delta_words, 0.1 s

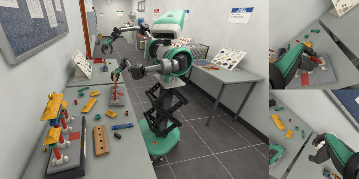R -250 323 1257, 0 100 0, -95 0 -31, 41, tips 15 19 124, 24 75 125, 6 75 125, -10 40 66, -21 39 59. L -174 563 1166, -2 100 2, 96 2 27, 11, tips 15 -33 124, 25 -58 126, 6 -59 124, -10 -43 56, -22 -42 51. Base. Camera 672, 2 50 87, 100 -3 0

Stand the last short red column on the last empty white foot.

R right 0 close 1t500500500i500499500r500500499l499500499 L down 6 close 11t503487496i497511496m500502499r500500500l500500500 B500500500
